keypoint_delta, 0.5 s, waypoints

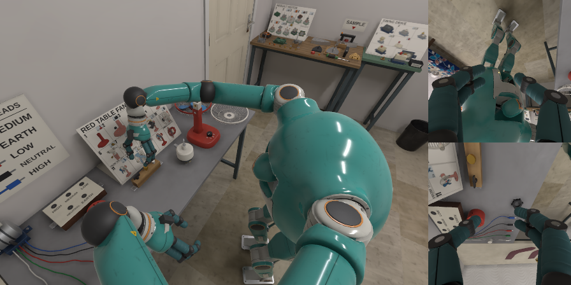R -266 588 483, -8 95 -31, 93 -4 -37, 53, tips 0 -39 146, 12 31 147, -12 32 147. L -56 539 190, 52 83 21, -46 6 88, 46, tips 0 32 145, 12 -31 147, -12 -31 147. Base. Camera 796, 2 71 70, 100 -2 0

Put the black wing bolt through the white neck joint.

R446575498535507534473511546t500517498i500488498m500487498 L499500500500501504504499496t500501500i500499500m500499500 B500500500
